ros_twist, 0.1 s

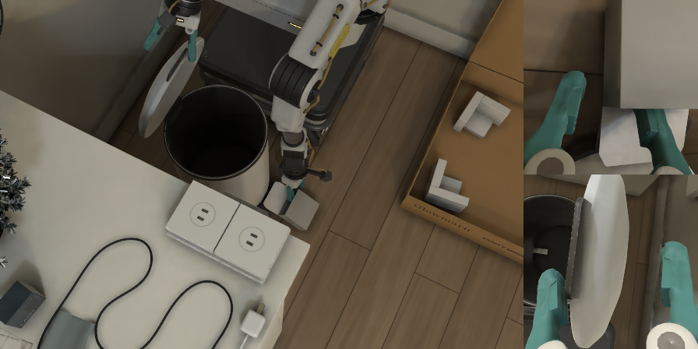R 393 -85 607, 56 -10 -82, 33 -88 33, 72. L 363 192 56, 22 15 -96, 97 -9 21, 38. Camera 849 380 1546, -30 -18 -93, -46 89 -2

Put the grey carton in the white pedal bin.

right_twist: {linear: {x: 0.000, y: 0.000, z: 0.000}, angular: {x: 0.00, y: 0.00, z: 0.00}}
right_gripper: {position: 0.072}
left_twist: {linear: {x: 0.001, y: 0.004, z: -0.004}, angular: {x: -0.02, y: 0.03, z: -0.04}}
left_gripper: {position: 0.000}
